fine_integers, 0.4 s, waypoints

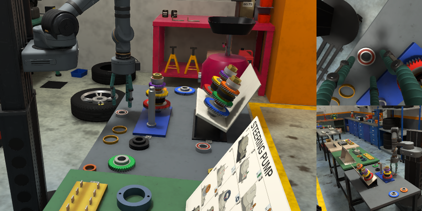R 345 -20 26, 0 0 -100, 47 88 0, 69. Base. Camera 216 -1430 583, 18 91 -38, 98 -19 2
34494,-2018,2571,-7660,-30449,23,6949,0,0,0

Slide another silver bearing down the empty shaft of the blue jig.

33547,-2040,1278,-7332,-30533,41,6949,-1,-18,1
